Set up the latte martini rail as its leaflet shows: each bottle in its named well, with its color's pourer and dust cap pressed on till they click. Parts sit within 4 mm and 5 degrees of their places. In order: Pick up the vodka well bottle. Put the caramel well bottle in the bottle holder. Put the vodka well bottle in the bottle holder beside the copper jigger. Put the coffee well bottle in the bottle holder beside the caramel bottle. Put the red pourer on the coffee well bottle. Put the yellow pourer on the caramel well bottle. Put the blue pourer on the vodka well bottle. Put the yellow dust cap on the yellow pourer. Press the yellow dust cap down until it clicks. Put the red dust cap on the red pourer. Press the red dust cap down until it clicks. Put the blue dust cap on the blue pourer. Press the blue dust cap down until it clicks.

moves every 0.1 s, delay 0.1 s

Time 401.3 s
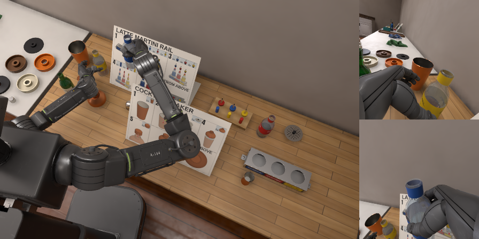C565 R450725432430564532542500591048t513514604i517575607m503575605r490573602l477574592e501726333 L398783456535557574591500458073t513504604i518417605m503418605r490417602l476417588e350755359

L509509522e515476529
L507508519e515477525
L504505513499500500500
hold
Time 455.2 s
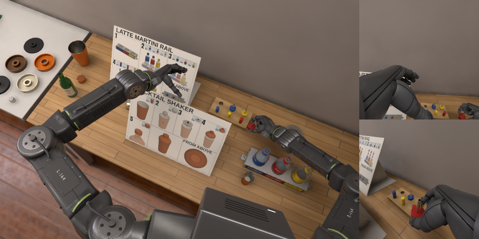C565 R575776373444582510518500598012t513525605i513563605m505537556r492535550l482534545e621701289 L501709385576564488483501401081t513510603i518411604m503410605r489410602l477412586e409679316

hold
hold
hold
hold
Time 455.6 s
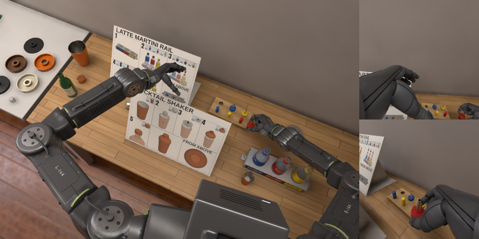C565 R574777374444582510517500598012t513525605i513563605m505537556r492535550l482534545e622701289 L500710387576564487483500401081t513510603i518411604m503410605r489410602l477412586e409679316

hold
hold
hold
hold
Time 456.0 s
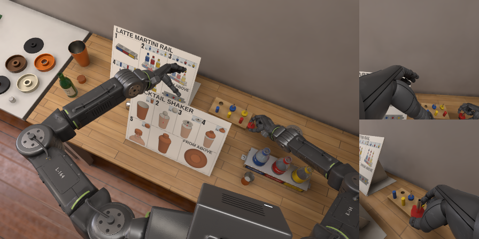C565 R574777374444582510517500598012t513525605i513563605m505537556r492535550l482534545e622701289 L501710386576564487483500401081t513510603i518411604m503410605r489410602l477412586e409679316

hold
hold
R504491498500502500500
R508483497500504500500
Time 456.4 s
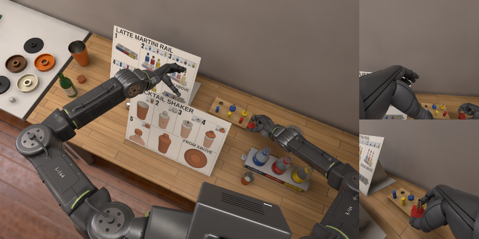C565 R574777374444582510517500598012t513525605i513563605m505537556r492535550l482534545e622701289 L501710386576564487483501401081t513510603i518411604m503410605r489410602l477412586e409679316

R516471492500508500500
R523463485500512499500
R529459472500516499500
R532460459501519499500t501506499l500500501
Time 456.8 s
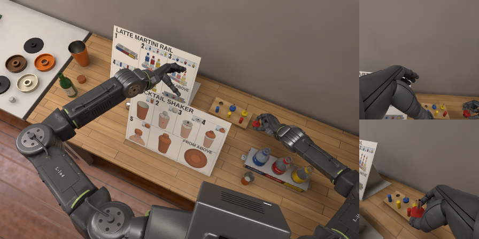C565 R579768372445582514526501597012t513525605i513563605m505537556r492535550l482534545e626701283 L501710387576564487483500401081t513510603i518411604m503410605r489410602l477412586e409679316

R533465448501520499500t501507498i500494499
R532472441501520499500m500501499r500500499l500500499
R532478437501518499500t501508498i501492499m500501498r500500498
R533484437501515499500t501509498i502491499
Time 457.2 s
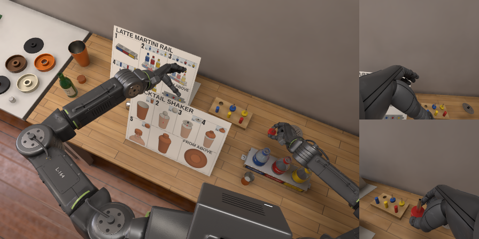C565 R590758357451583526546499589011t514526604i512563605m505537556r492535550l482534545e635699264 L501710386576564487483501401081t513510603i518411604m503410605r489410602l477412586e409679316

R533491441500511499500i502490499m500500498r500501498l500501499
R532496447500507500500m500500498l500501499
R527500457t500509497
R521501468
